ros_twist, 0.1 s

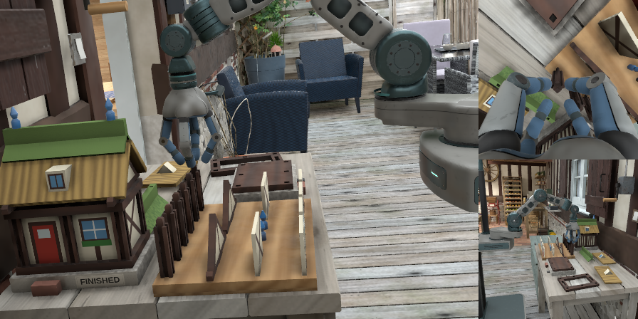R 655 -119 152, 0 0 -100, 5 100 0, 37, tips 0 -28 157, 28 0 157, 0 28 158, -28 0 158. Base. Camera 459 1105 460, 7 -96 -25, -99 -5 -10

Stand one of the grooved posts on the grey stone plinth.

twist: {linear: {x: 0.000, y: -0.003, z: -0.090}, angular: {x: 0.00, y: 0.00, z: 0.00}}
gripper: {position: 0.038}
thumb: {thumb_x: 0.000, thumb_y: 0.000, thumb_z: 0.000}
index: {index_x: 0.000, index_y: 0.000, index_z: 0.000}
middle: {middle_x: 0.000, middle_y: 0.000, middle_z: 0.000}
ring: {ring_x: 0.000, ring_y: 0.000, ring_z: 0.000}
cmd_vel: {linear: {x: 0.000, y: 0.000}, angular: {z: 0.00}}
